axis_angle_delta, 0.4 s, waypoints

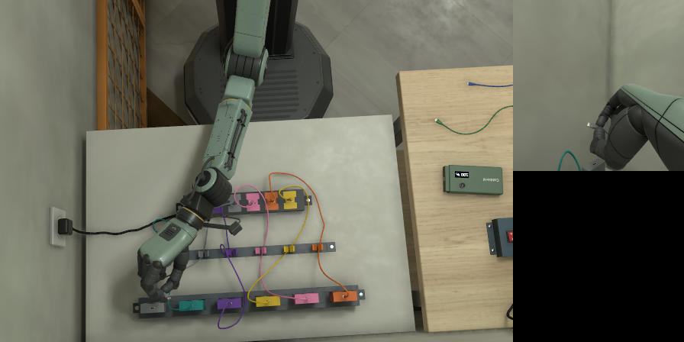R 791 -265 1020, 85 -26 -45, 20 -65 74, 0, tips 22 46 128, 25 64 130, 8 54 76, -14 52 68. Base. Camera 780 -59 2269, -20 1 -98, 6 100 0

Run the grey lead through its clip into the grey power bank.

position: 0.3 -0.6 0.2; rotation: -0.75 0.50 0.44 12.8; thumb: 0.1 0.7 -0.3; index: 0.2 -0.8 -0.4; middle: 0.0 0.0 0.0; ring: 0.0 -0.1 0.0
base: 0.0 0.0 0.0
